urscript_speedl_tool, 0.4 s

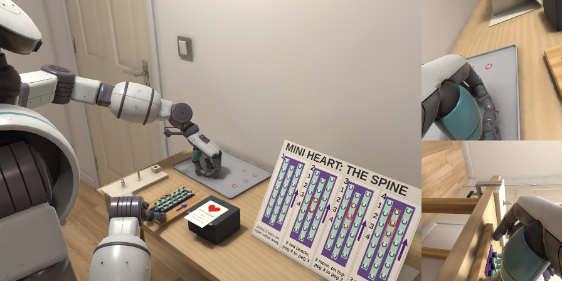R -227 802 1148, 52 62 59, -71 -7 70, 43, tips 13 15 151, 21 103 153, 8 55 93. L -49 830 1397, -1 99 -11, -91 4 41, 0, tips 25 -47 133, 28 -62 134, 9 -54 85. Camera 832, -2 44 90, 100 5 0

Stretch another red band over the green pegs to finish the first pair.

speedl(in_tool([0.000, -0.001, 0.000, 0.00, 0.00, 0.00]), a=5) # right
rq_move(171) # right
set_thumb([0.000, 0.000, 0.000]) # right
set_index([0.000, 0.002, -0.002]) # right
set_middle([0.000, 0.000, 0.000]) # right
speedl(in_tool([0.002, -0.001, -0.028, 0.00, 0.00, 0.00]), a=5) # left
rq_move(255) # left
set_thumb([-0.004, 0.021, 0.015]) # left
set_index([-0.004, -0.018, 0.016]) # left
set_middle([0.000, 0.000, -0.010]) # left
